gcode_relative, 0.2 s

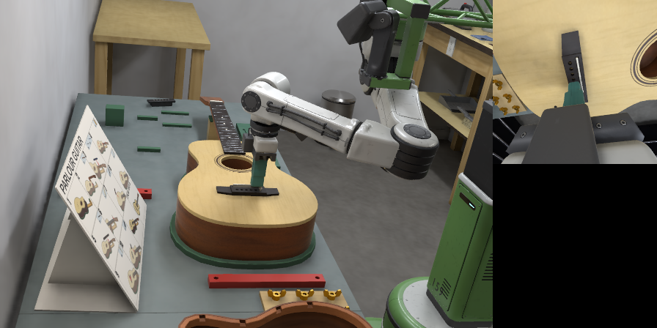R 659 148 1006, 0 0 -100, 0 -100 0, 0. Base. Camera 969 1390 1624, -20 -89 -41, -98 16 12

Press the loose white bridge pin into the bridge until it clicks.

G91 G1 X0.1 Y0.4 Z-5.1
